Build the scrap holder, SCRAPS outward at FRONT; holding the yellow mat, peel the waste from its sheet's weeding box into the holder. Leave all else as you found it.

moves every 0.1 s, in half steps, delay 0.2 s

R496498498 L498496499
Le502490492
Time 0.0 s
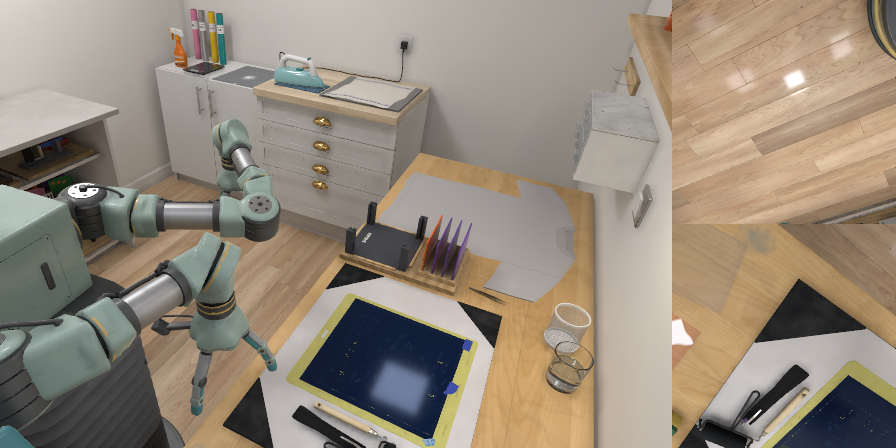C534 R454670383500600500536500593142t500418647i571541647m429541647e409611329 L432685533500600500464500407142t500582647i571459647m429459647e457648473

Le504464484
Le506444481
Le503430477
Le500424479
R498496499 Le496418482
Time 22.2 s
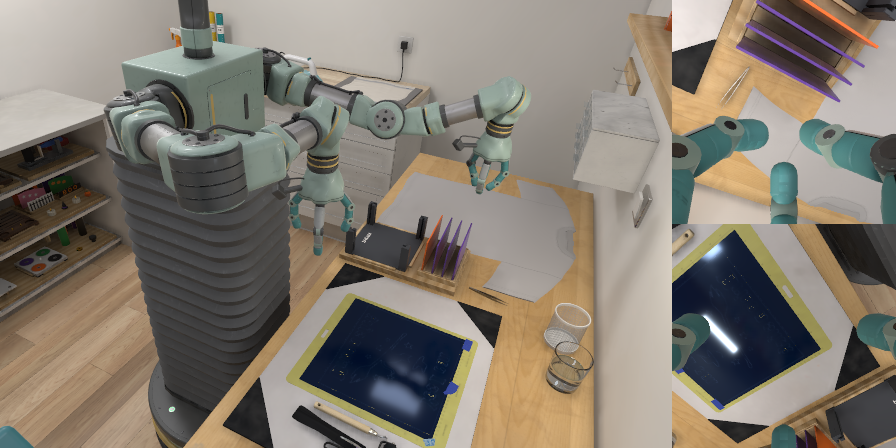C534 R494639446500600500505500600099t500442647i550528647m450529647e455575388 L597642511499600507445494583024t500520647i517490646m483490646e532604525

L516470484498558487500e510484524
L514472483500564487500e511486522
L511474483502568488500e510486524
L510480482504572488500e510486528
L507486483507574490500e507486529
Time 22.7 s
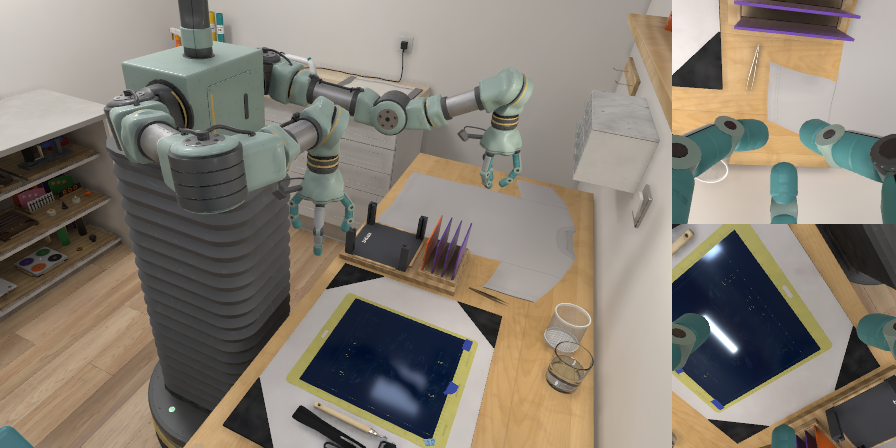C534 R494639446500600500505500600099t500442647i550528647m450529647e455575388 L603635507511599503487498599024t500520647i517490646m483490646e534602530

L503494481509578491500e509486525
L500500484511580492500e511486526
L496508486512580495500e508488527
L493516492513580498500e508486527
L488526496513580500500e506492526
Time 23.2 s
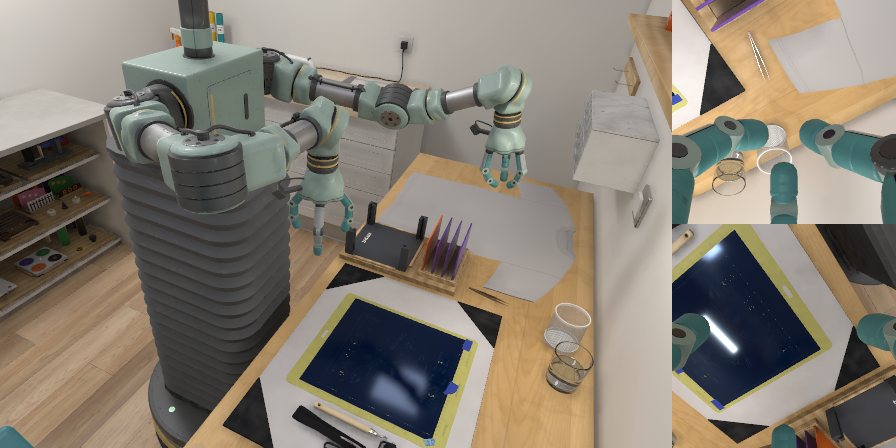C534 R494639446500600500505500600099t500442647i550528647m450529647e455575388 L606633502520598500545491589024t500520647i517490646m483490646e536600536

L487532502512578502500e507490529
L485538508513576505500e504492527
L483542514512574507500e505490525
L481548519511570508500e504494522
L482550524511564508500e502494522
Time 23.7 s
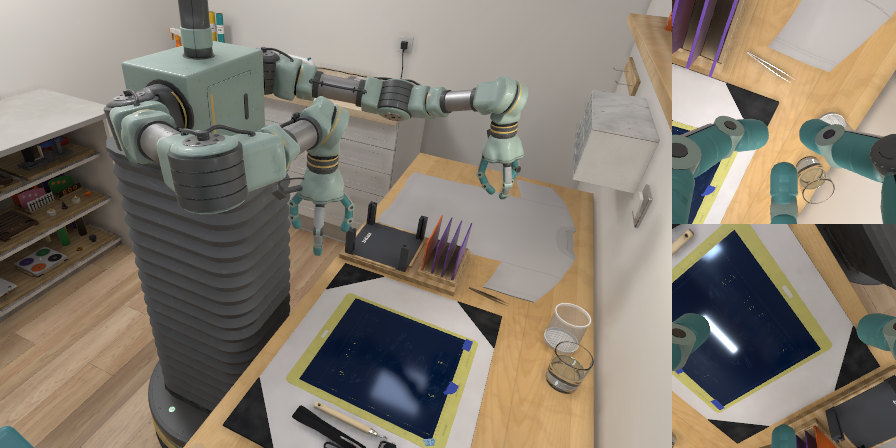C534 R494639446500600500505500600099t500442647i550528647m450529647e455575388 L605640501519598498588484545024t500520647i517490646m483490646e538598544

L482550529509560509500e504494518
L480548532506554510500e503500520
L478546536506550510500e503502520
L479544534506544510500e500504513
L481540535504538509500e501502512
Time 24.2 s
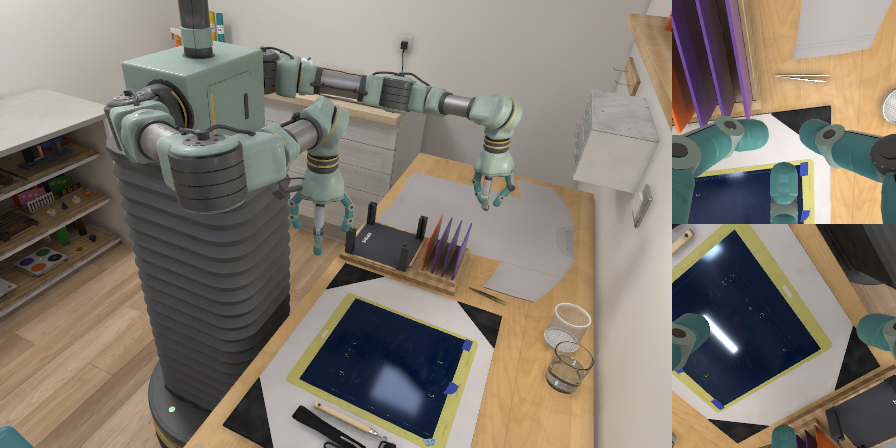C534 R494639446500600500505500600099t500442647i550528647m450529647e455575388 L601652506511599498599489495024t500520647i517490646m483490646e539597552

L484536534501534510500e500500509
L485530533502528508500e502496505
L487526527501522507500e499500502
L488518523502518505500e497504501
L489512517500514504500e500504496
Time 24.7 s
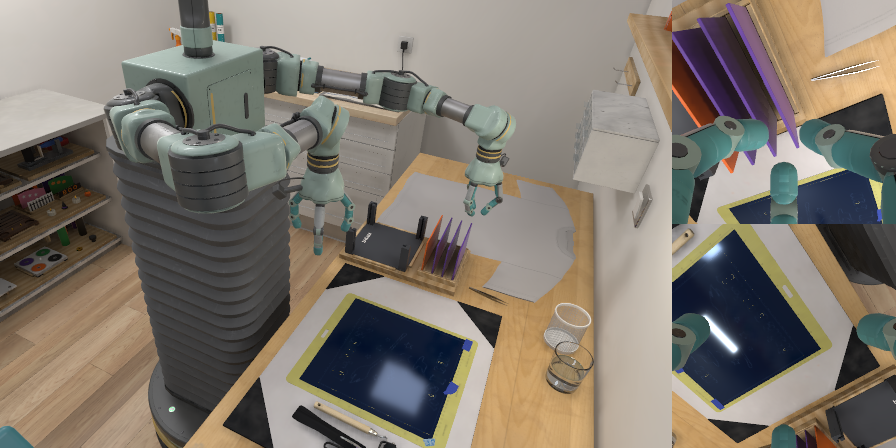C534 R494639446500600500505500600099t500442647i550528647m450529647e455575388 L598662514503600500594497465024t500520647i517490646m483490646e540597558

L492508511
hold
hold
hold
hold
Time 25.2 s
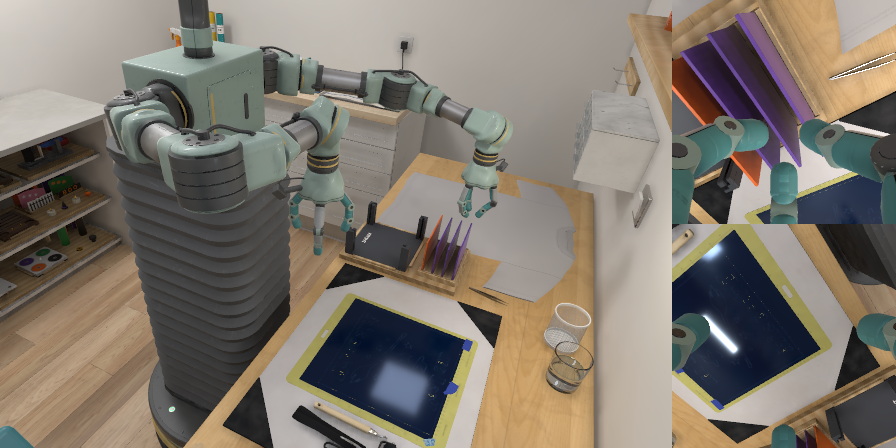C534 R494639446500600500505500600099t500442647i550528647m450529647e455575388 L597665518500600500590500456024t500520647i517490646m483490646e540597560

hold
L496496498
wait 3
L497520501
L497544501
L497568501
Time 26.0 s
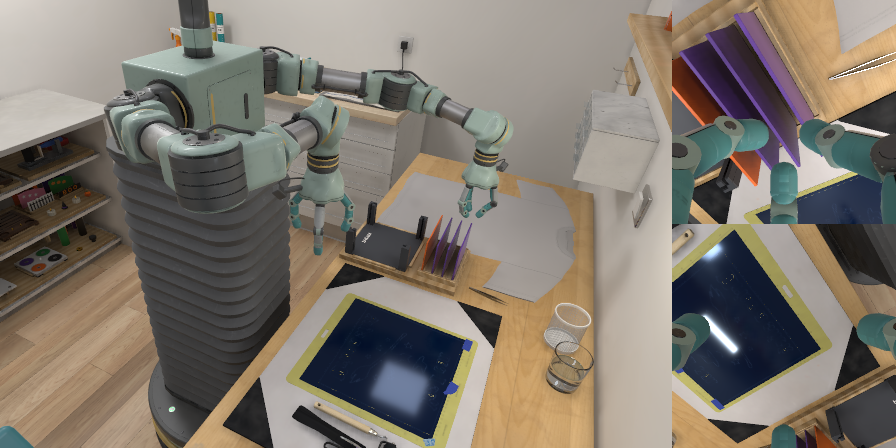C534 R494639446500600500505500600099t500442647i550528647m450529647e455575388 L597665518500600500590500456024t500520647i517490646m483490646e540597559

R497498501 L497574501501502498500
L496572503
L495564502t500495500i497502500m503502501
L495550502i496502500
L495536502t500494500i496502500m504502500
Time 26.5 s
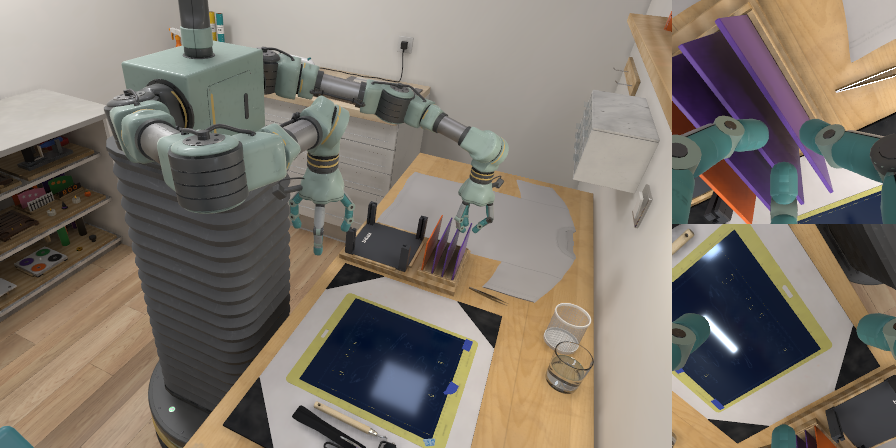C534 R494639446500600500505500600099t500442647i550528647m450529647e455575388 L597680518500600500590500456024t500520647i517490646m483490646e539606555

L496518500t500494500i496503500m505503500
Lt500495500i496503500m505503500
Lt500494500i496503500m505503500
Lt500499500i495503500m505503500
Lt500500499i495503499m501501499
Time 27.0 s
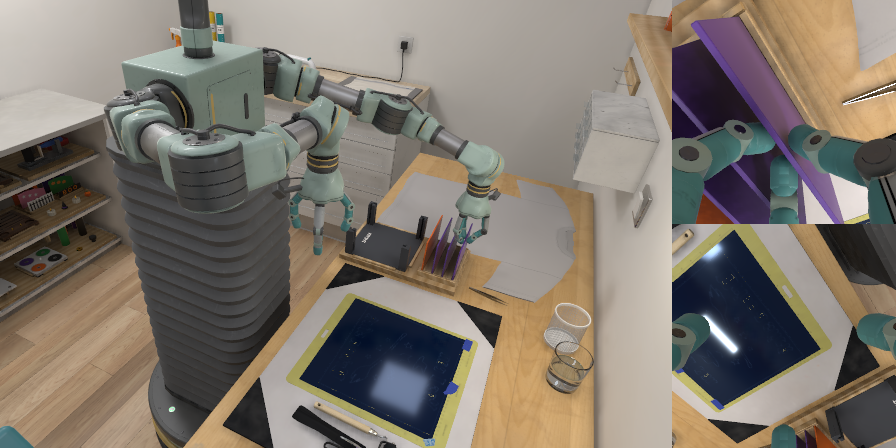C534 R494639446500600500505500600099t500442647i550528647m450529647e455575388 L598688518500600500590500456010t500511647i512493647m488493647e537611551

Li494504499
Lt500497499i496503499m502502499
L495492502t500485493i485510490m517510490
L495478502t500474484i472517475m530518476
L495456502t500467475i465522461m536522463
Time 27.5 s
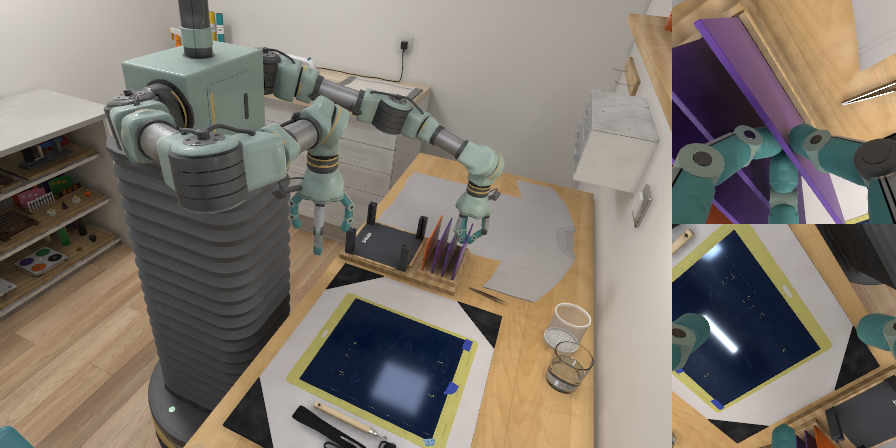C534 R494639446500600500505500600099t500442647i550528647m450529647e455575388 L598688518500600500590500456006t500512647i507495647m490494647e537611551

L495430502t500468476i466521463
L495408502e511446517
L495388502m534521465
L492378502500498500500
L484382509500490500500
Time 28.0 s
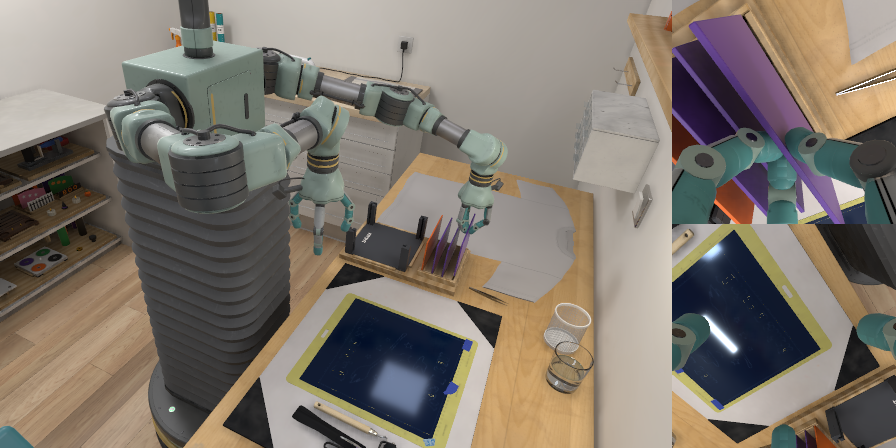C534 R494639446500600500505500600099t500442647i550528647m450529647e455575388 L598678518500600500590500456000t500509646i505495646m495496645e539605556

L472400521500478500500
L455436546500456500500
Re502502501 L438470564499436502500e488466598
L424492577499424502500
L420496580499420502500
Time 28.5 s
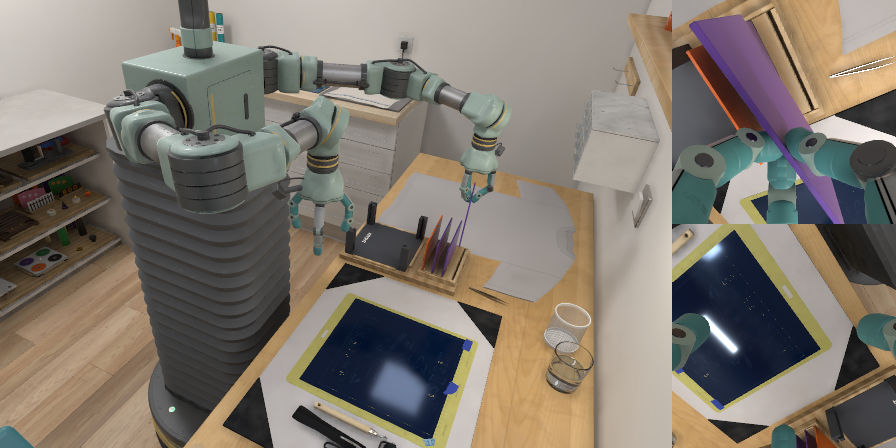C534 R494639446500600500505500600099t500442647i550528647m450529647e455575388 L594655521501600500595499468000t500509646i505495646m495495645e540591569

L419498579499418502500
L421498578499418502500
L421498575502418501500
L422496576502420501500
L421496575499420502500
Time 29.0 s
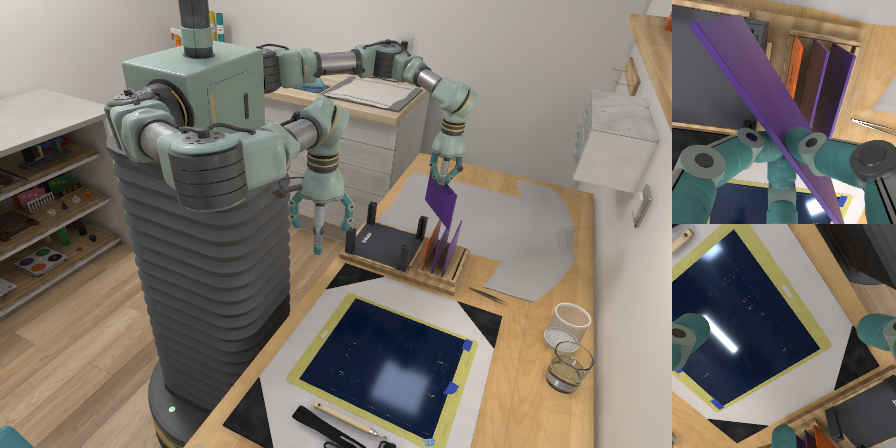C534 R494639447500600500505500600099t500442647i550528647m450529647e455575388 L577654539501600500596499529000t500509646i505495646m495495645e533585595

L422498576499420502500
L429502568500426500500
L439508558500434500500
L459528537500456500500
L478548520e493512508
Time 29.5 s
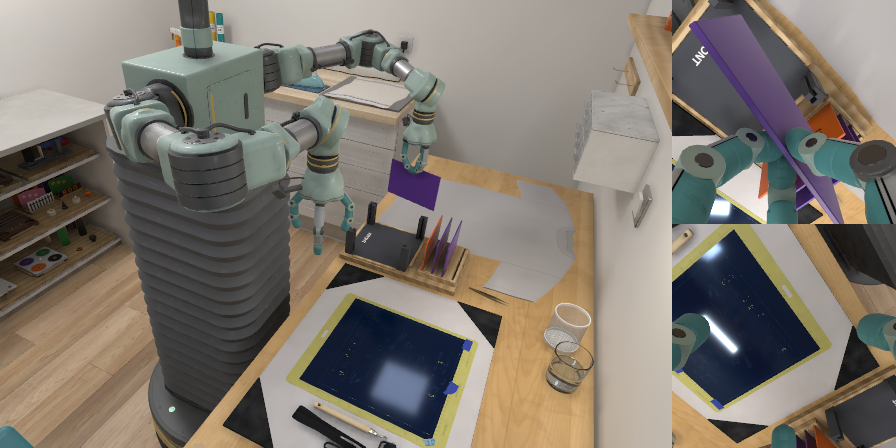C534 R494639447500600500505500600099t500442647i550528647m450529647e455575388 L560654557501600500560499580000t500509646i505495646m495495645e521583615

L492552507501496503500
L497542501
L498522499
hold
hold
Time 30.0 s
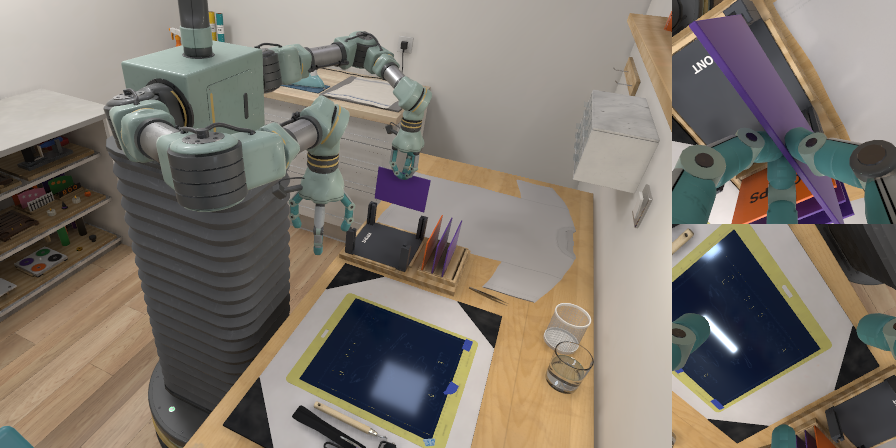C534 R494639446500600500505500600099t500442647i550528647m450529647e455575388 L555664563500600500544500590000t500509646i505495646m495495645e518586620

hold
hold
L496496498
hold
L496498498
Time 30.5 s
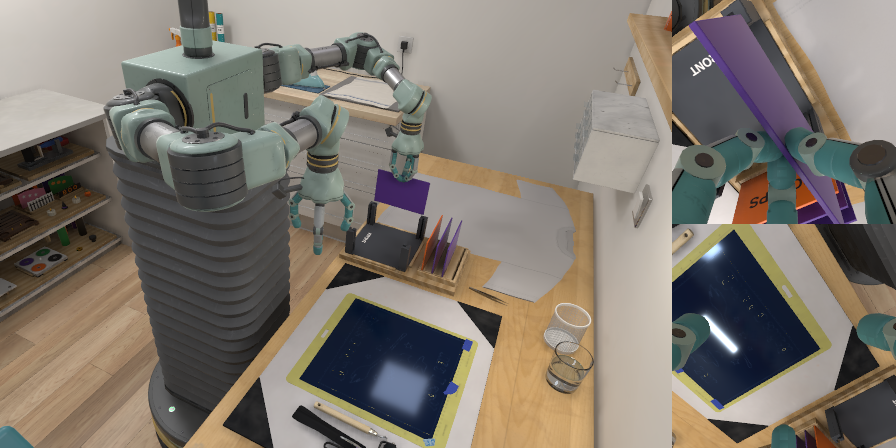C534 R494639447500600500505500600099t500442647i550528647m450529647e455575388 L555665563500600500544500590000t500509646i505495646m495495645e518587619

L496502495
L494506494
L496506495
L496508498
L498508499
L496508498
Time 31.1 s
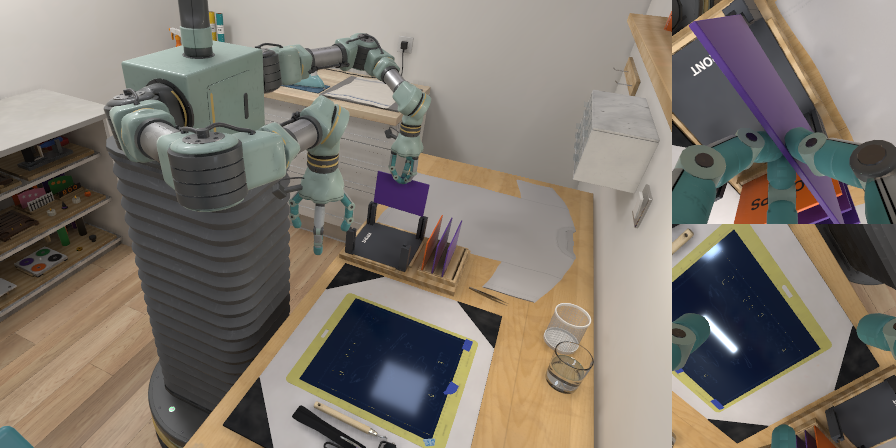C534 R494639447500600500505500600099t500442647i550528647m450529647e455575388 L555667562500600500544500590000t500509646i505495646m495495645e518587619

L496508498
L496506498
hold
hold
hold
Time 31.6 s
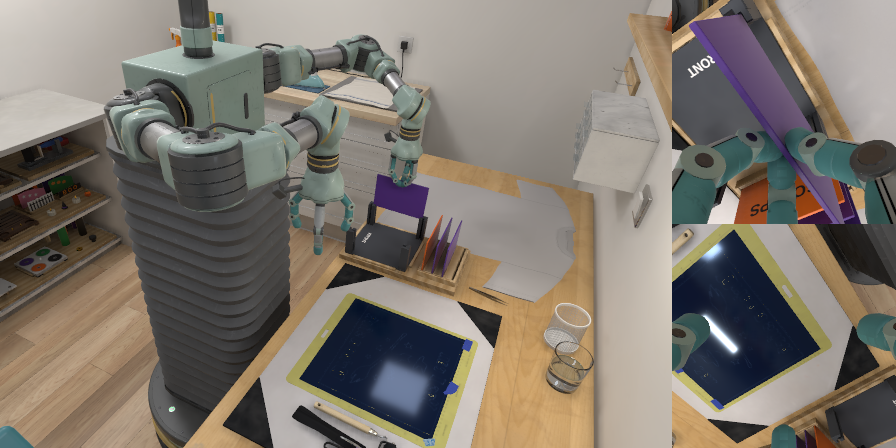C534 R494639447500600500505500600099t500442647i550528647m450529647e455575388 L555669562500600500544500590000t500509646i505495646m495495645e519588618

hold
hold
L498496499
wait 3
L496516498
L498536499
L498554499
L498560499
L496556498
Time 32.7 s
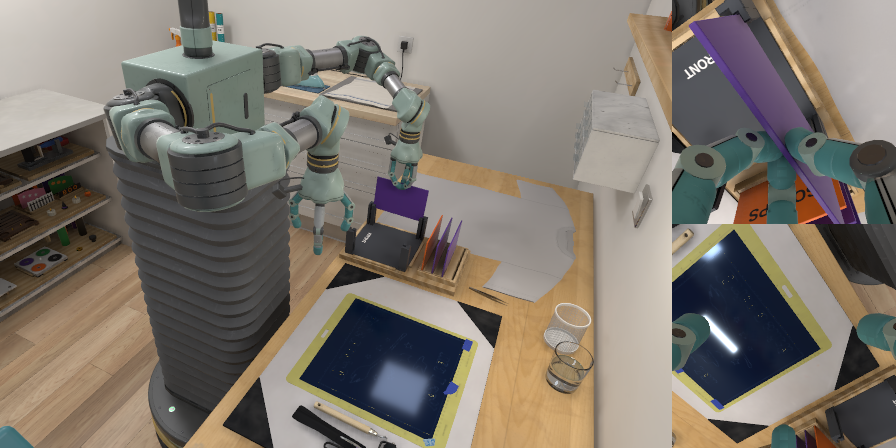C534 R494639447500600500505500600099t500442647i550528647m450529647e455575388 L555673562500600500544500590000t500509646i505495646m495495645e519589618

L496548500t500476484i473517475m527517475
L498534499t500491495i489507493m511507493
L498520499t500501500i501500500m499500500
L496508498t500502500i501499500m498499500
Lt500502500i502499500m498499500
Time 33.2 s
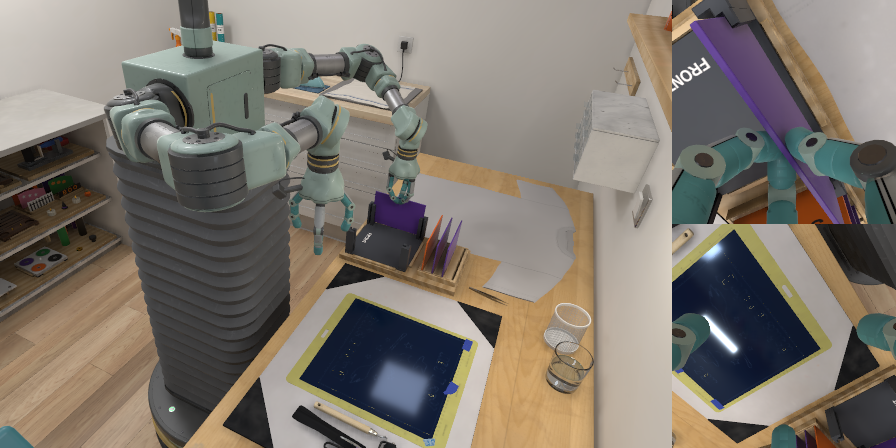C534 R494639447500600500505500600099t500442647i550528647m450529647e455575388 L555685562500600500544500590000t500509646i505495646m495495645e521595615

L498498499t500503499i503498499m497498499
L498494499t500509499i509496500m492496500
L498472499i509496500m492496501
L499450497501504498500t500505500m493497501
L512442482501520498500m496499501
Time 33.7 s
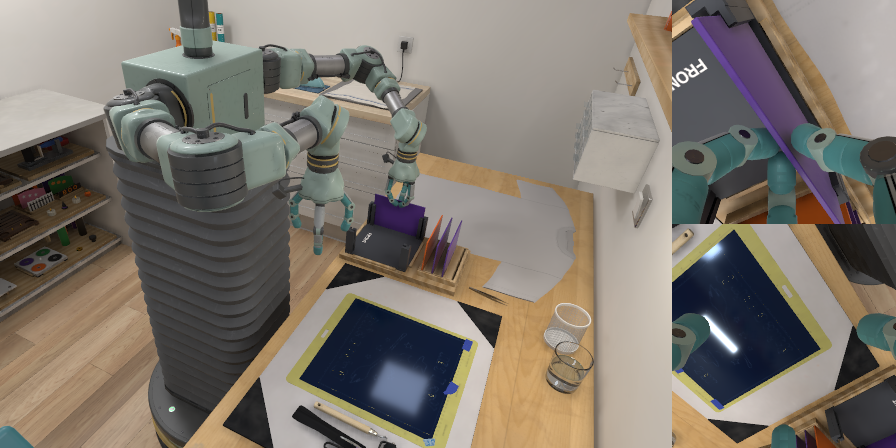C534 R494639447500600500505500600099t500442647i550528647m450529647e455575388 L555687562500600500544500590011t500516646i510493646m490493645e521595615

L527452462500540500500t500499501
L547470443500560500500
L557484433500572500500
L561494429500578500500e553504415
L562496427500580500500e547508414
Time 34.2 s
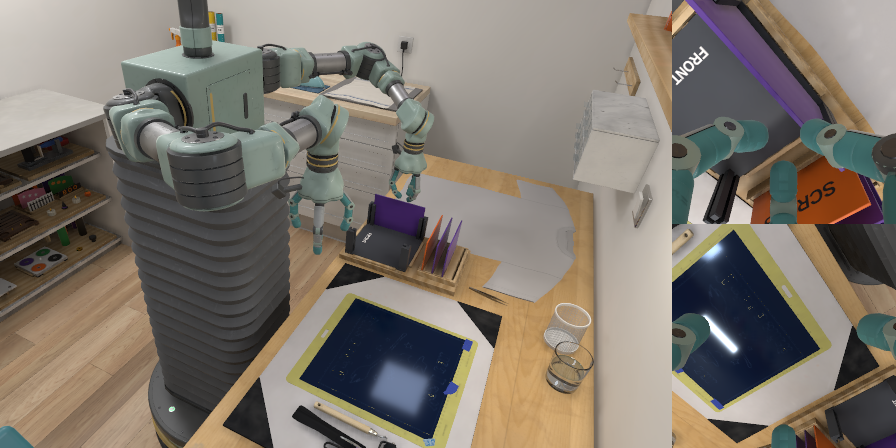C534 R493639447500600500505500600099t500442647i550528647m450529647e455575388 L560677556500600500562500578023t500520647i517490646m483490646e524592611

L562496427501582498500
L560494428501582498500
L559498429501580498500
L560498428500580500500
L560496428500580500500
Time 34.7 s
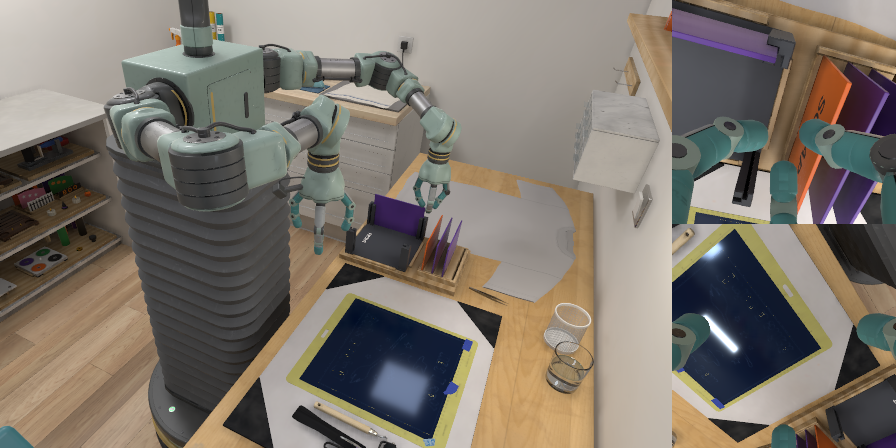C534 R494638446500600500505500600099t500442647i550528647m450529647e455574388 L575677539500600500597500526023t500520647i517490646m483490647e534594593

L556496430500576500500
L547494443499564497500
L534496459499548497500
L516496479499526497500
hold
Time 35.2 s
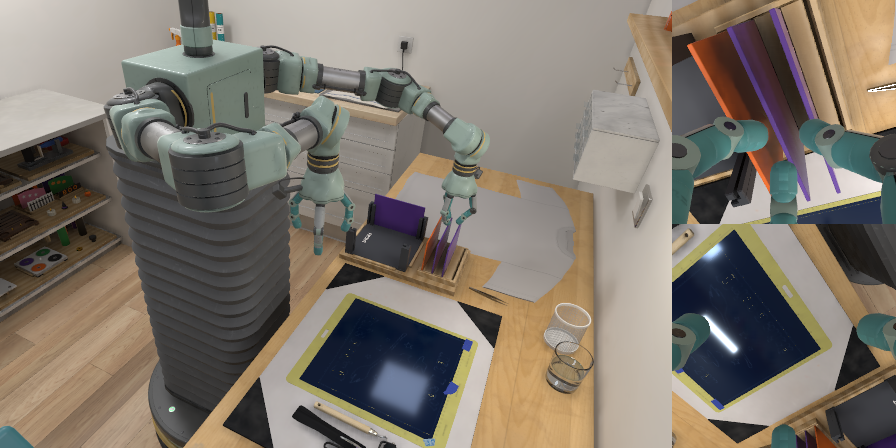C534 R494639446500600500505500600099t500442647i550528647m450529647e455575388 L588677523500600500594501467023t500520647i517490646m483490647e539600571

L498496499500502500500
hold
hold
hold
L497514501
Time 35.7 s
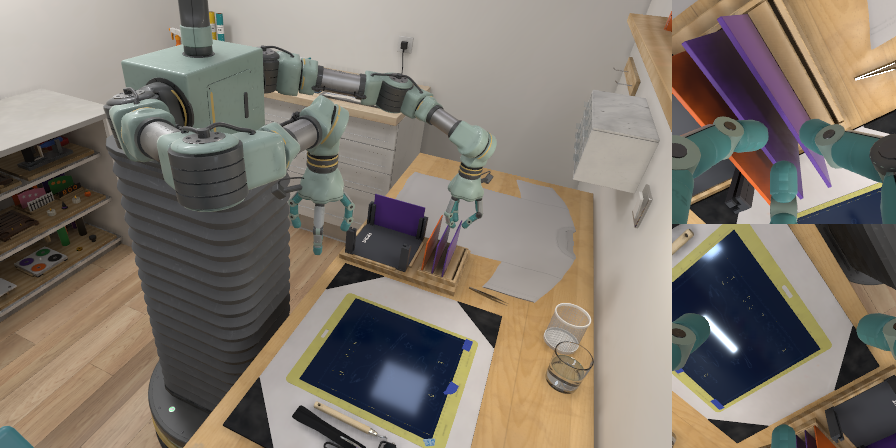C534 R494639447500600500505500600099t500442647i550528647m450529647e455575388 L591677521500600500590500456023t500520647i517490646m483490647e539601567

L496532503
L496544503
L496542503t500495500i498502500m503502500
L497536501i497503500m504503500
L496528500t500494500m504503500
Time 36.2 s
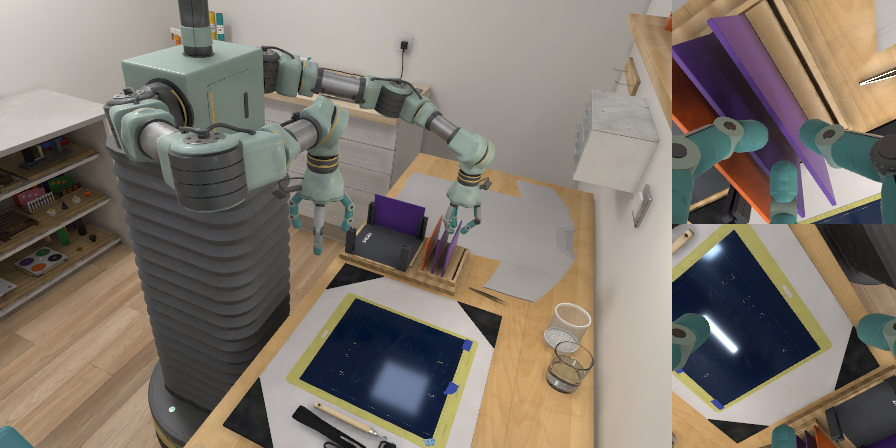C534 R494639446500600500505500600099t500442647i550528647m450529647e455575388 L591683521500600500590500456023t500520647i517490646m483490647e539604566

Lt500494500i496502500m504503500
L496504500t500494500i496502500m505502500
Lt500494500i496502500m505502500
Lt500500499i496502500m500500499
Li496503500
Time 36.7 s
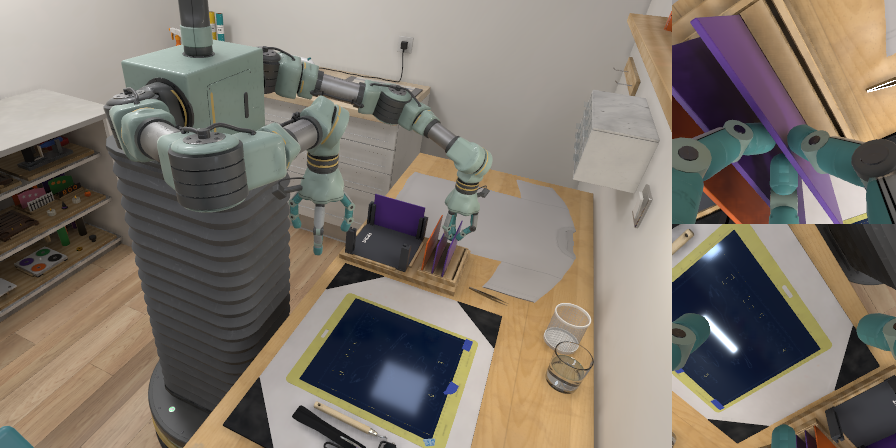C534 R494639446500600500505500600099t500442647i550528647m450529647e455575388 L591688521500600500590500456009t500511647i512493647m489493647e538608564

Li495503500
Li495504499
L497492501i495504500
L496478500t500488494i486509490m514508492e506484494
L496456500t500476485i473517475m527516479
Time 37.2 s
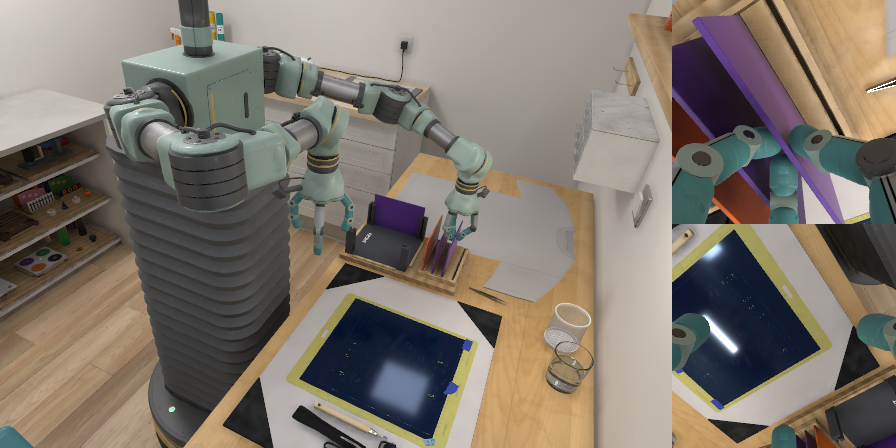C534 R494639446500600500505500600099t500442647i550528647m450529647e455575388 L591688521500600500590500456007t500513647i507495647m489493646e538608564

L497430501t500468477i466521462m534520467
L497408501t500470478m531518469
L497388501i468521464m531518470
L494378499
L483384498500490500500
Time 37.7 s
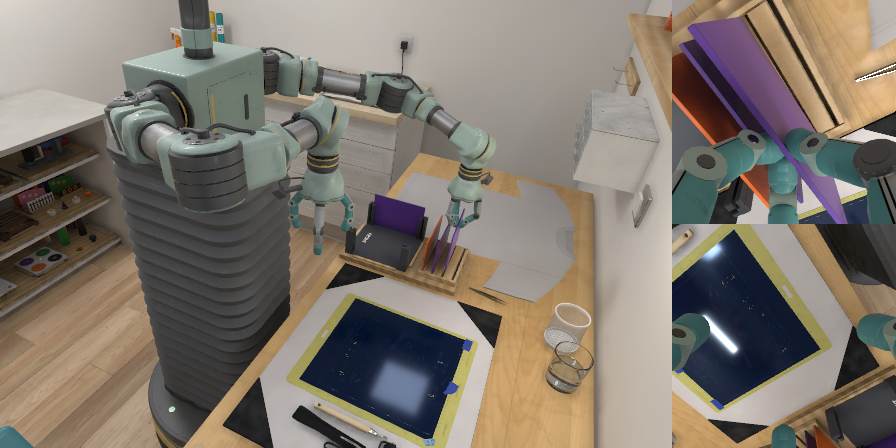C534 R494639446500600500505500600099t500442647i550528647m450529647e455575388 L591675521500600500590500456000t500509645i503496645m494496643e539601567

L468402501500478500500
L442438503500456500500e494450536
L419470502500436500500e490454544
L403492502500424500500
L401498503499420502500
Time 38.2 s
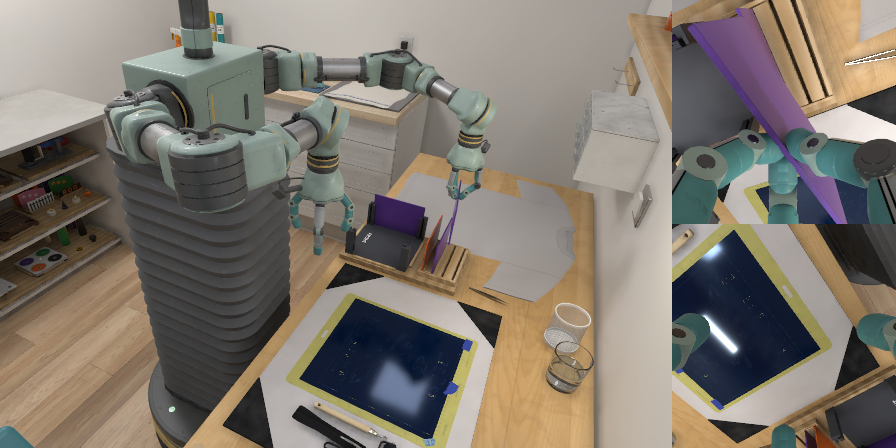C534 R494639446500600500505500600099t500442647i550528647m450529647e455575388 L584654521501600500596499473000t500509645i503496645m494496643e539587574

L401498503499420502500
L402498501499418502500
L400498500500418500500
L400496500499418502500
L402496501499420502500
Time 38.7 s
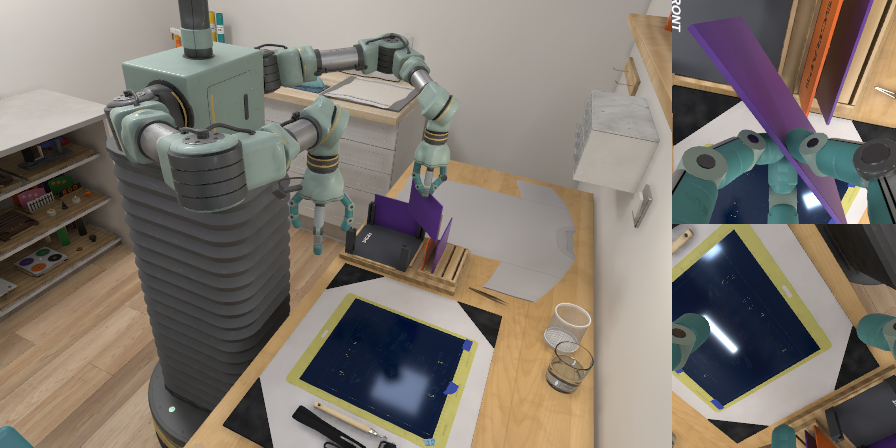C534 R494639447500600500505500600099t500442647i550528647m450529647e455575388 L562654522501600500594499535000t500509645i503496645m494496643e536579585

L403498502499420502500
L410502502502424501500
L422510501502434501500
L448530499500456500500
L470548500
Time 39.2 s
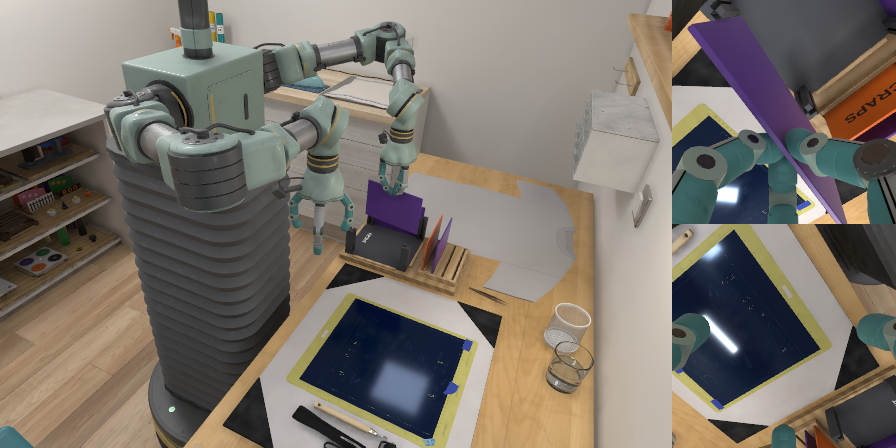C534 R494639447500600500505500600099t500442647i550528647m450529647e455575388 L541655522501600500556499583000t500509645i503496645m494496643e534573589

L488552501499494502500
L497540501
L499522502
L497508501
hold
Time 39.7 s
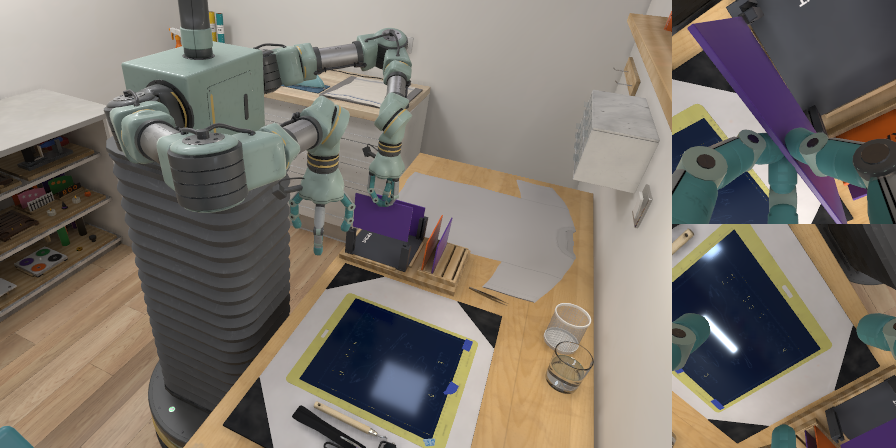C534 R494639446500600500505500600099t500442647i550528647m450529647e455575388 L536665523500600500544500590000t500509645i503496645m494496643e535577587

hold
hold
hold
L496500498500504500500
L495504497500506500500
L495508497
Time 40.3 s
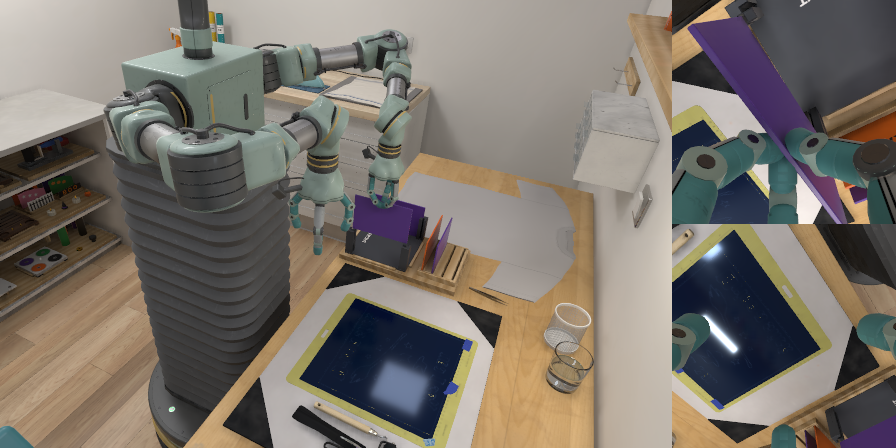C534 R494639446500600500505500600099t500442647i550528647m450529647e455575388 L536665523500600500544500590000t500509645i503496645m494496643e535578587

L496508498
L498508499
L498508499
L497508501
L497508501
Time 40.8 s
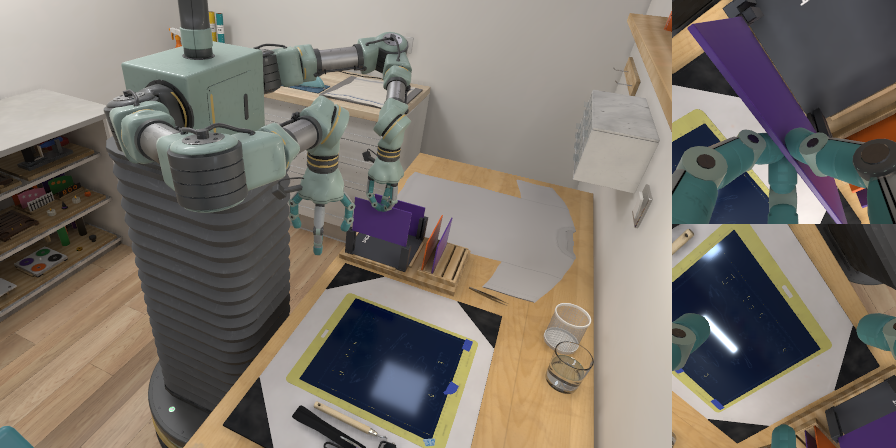C534 R494639446500600500505500600099t500442647i550528647m450529647e455575388 L535668522500600500546500589000t500509645i503496645m494496643e536579586

hold
hold
hold
L496518500
L496538500e507520483
L497556501e508534481
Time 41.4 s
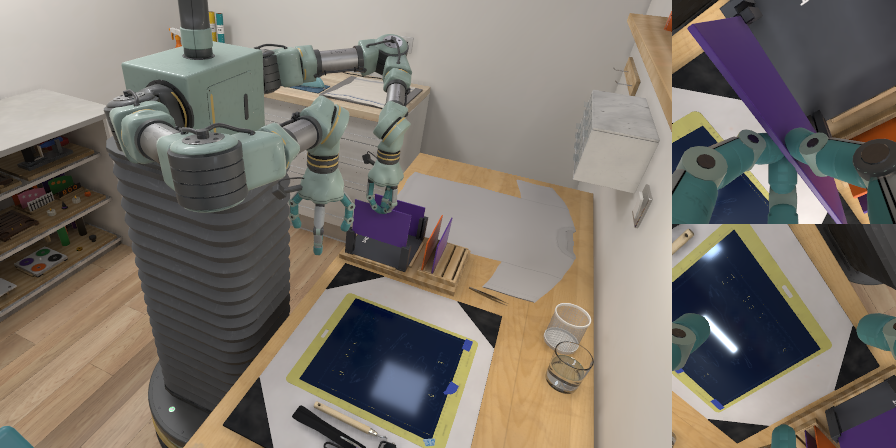C534 R494639446500600500505500600099t500442647i550528647m450529647e455575388 L536669522500600500546500589000t500509645i503496645m494496643e536581586

L498560499
L497558501
L497548501t500478485i474517475m525515479
L497532501t500492496i490507493m509506494
L497520501t500501500i501500500m499500500
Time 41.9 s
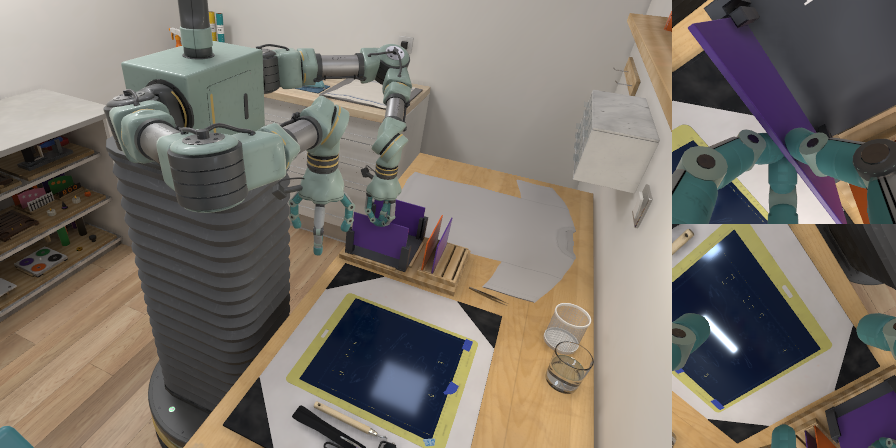C534 R494639446500600500505500600099t500442647i550528647m450529647e455575388 L535681522500600500546500589000t500509645i503496645m494496643e537588583

L498510499t500502500i501499500m498499500
Lt500502500i502499500m498499500
Lt500503499i503498499m497498499
L497494501t500508500i510495500m494497501
L497474501i512495500m494497502
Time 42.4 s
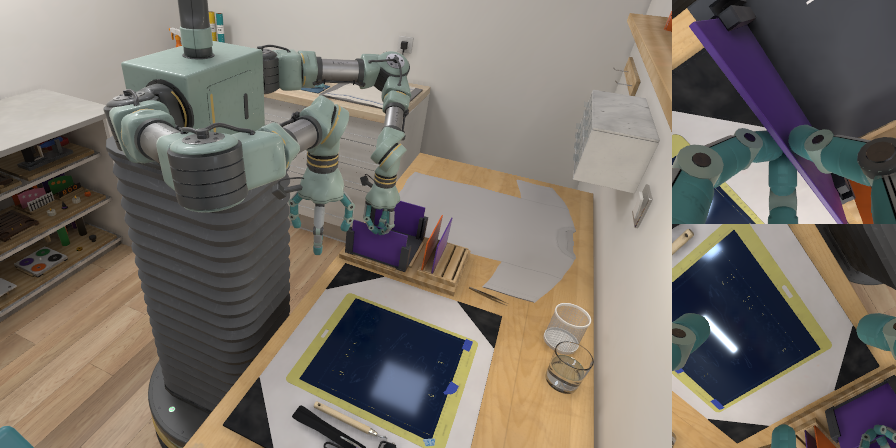C534 R494639446500600500505500600099t500442647i550528647m450529647e455575388 L535687522500600500546500589005t500513646i506494646m491494644e537592583

L500450500501504498500t500504501i509497501m494497503
L518442501501520498500
L540450501500540500500
L563470505500558500500
L577486505502570501500
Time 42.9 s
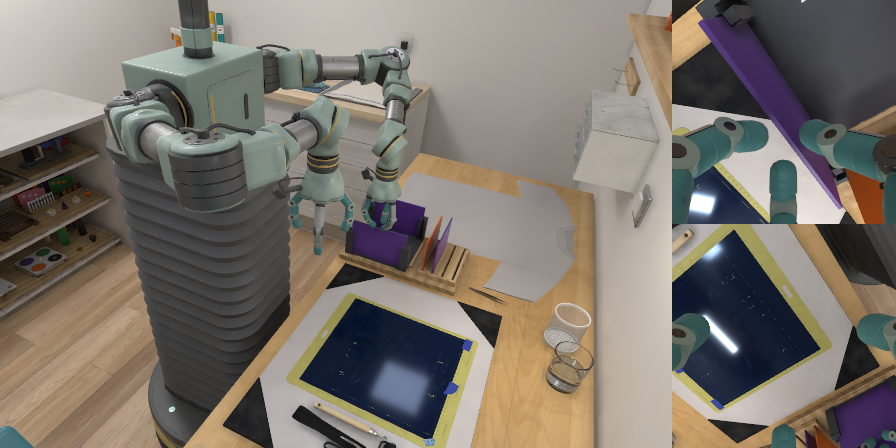C534 R494639446500600500505500600099t500442647i550528647m450529647e455575388 L536680522501600500550499587023t500520646i517490646m484490646e537587584

L584494505502578501500m499500500
L586496506500580500500
L584496505500580500500
L583496506500580500500
L582496504501582498500
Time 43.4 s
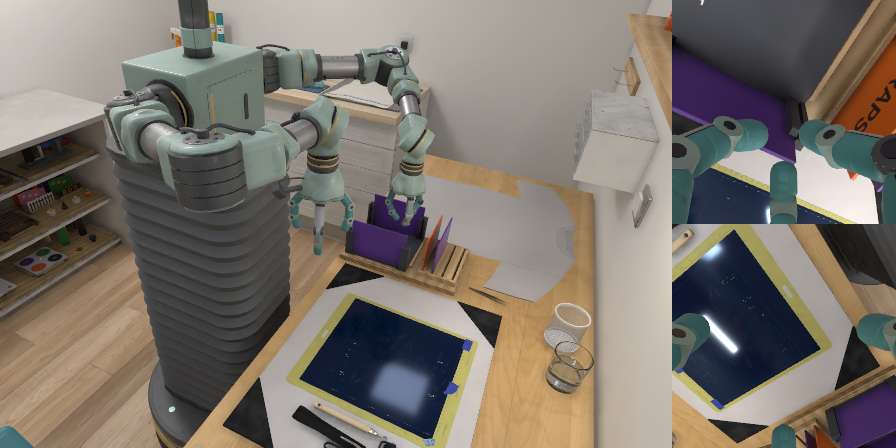C534 R494639446500600500505500600099t500442647i550528647m450529647e455575388 L554677523500600500587500549024t500520646i517490646m483490646e537588584

L581496505499582497500
L580496503498580499500
L577496505500576500500
L562496504501562498500
L544496503501546498500
